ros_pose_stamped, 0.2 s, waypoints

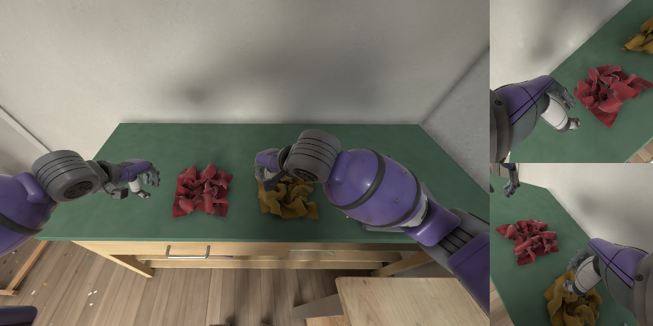R 392 -56 295, -1 -1 -100, 91 42 -1, 22, tips 15 30 124, 21 66 125, 4 68 125, -12 68 122. L 390 274 263, 0 0 -100, -98 20 0, 24, tips 15 -28 124, 21 -66 125, 4 -68 125, -12 -68 122. Base. Head 0 49. Camera 96 0 713, 66 0 -75, 0 -100 0
right_pose: {position: {x: 0.3921, y: -0.0565, z: 0.2950}, orientation: {x: -0.539, y: -0.842, z: 0.004, w: 0.001}}
right_gripper: {position: 0.0217}
right_thumb: {thumb_x: 0.0152, thumb_y: 0.0299, thumb_z: 0.1235}
right_index: {index_x: 0.0209, index_y: 0.0656, index_z: 0.1249}
right_middle: {middle_x: 0.0039, middle_y: 0.0676, middle_z: 0.1251}
right_ring: {ring_x: -0.0123, ring_y: 0.0676, ring_z: 0.1219}
left_pose: {position: {x: 0.3904, y: 0.2739, z: 0.2631}, orientation: {x: -0.633, y: 0.774, z: -0.001, w: 0.002}}
left_gripper: {position: 0.0240}
left_thumb: {thumb_x: 0.0149, thumb_y: -0.0281, thumb_z: 0.1243}
left_index: {index_x: 0.0209, index_y: -0.0664, index_z: 0.1251}
left_middle: {middle_x: 0.0039, middle_y: -0.0679, middle_z: 0.1253}
left_ring: {ring_x: -0.0125, ring_y: -0.0683, ring_z: 0.1219}
base: {forward: 0.0000, left: 0.0000, turn_left: 0.000}
head: {pan: 0.001, tilt: 0.851}

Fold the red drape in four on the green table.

right_pose: {position: {x: 0.3861, y: -0.0145, z: 0.2810}, orientation: {x: -0.528, y: -0.849, z: 0.004, w: 0.001}}
right_gripper: {position: 0.0251}
right_thumb: {thumb_x: 0.0154, thumb_y: 0.0266, thumb_z: 0.1240}
right_index: {index_x: 0.0210, index_y: 0.0670, index_z: 0.1253}
right_middle: {middle_x: 0.0038, middle_y: 0.0673, middle_z: 0.1242}
right_ring: {ring_x: -0.0124, ring_y: 0.0675, ring_z: 0.1219}
left_pose: {position: {x: 0.3874, y: 0.2679, z: 0.2481}, orientation: {x: -0.640, y: 0.769, z: -0.001, w: 0.002}}
left_gripper: {position: 0.0254}
left_thumb: {thumb_x: 0.0148, thumb_y: -0.0267, thumb_z: 0.1246}
left_index: {index_x: 0.0209, index_y: -0.0671, index_z: 0.1251}
left_middle: {middle_x: 0.0037, middle_y: -0.0674, middle_z: 0.1254}
left_ring: {ring_x: -0.0125, ring_y: -0.0682, ring_z: 0.1219}
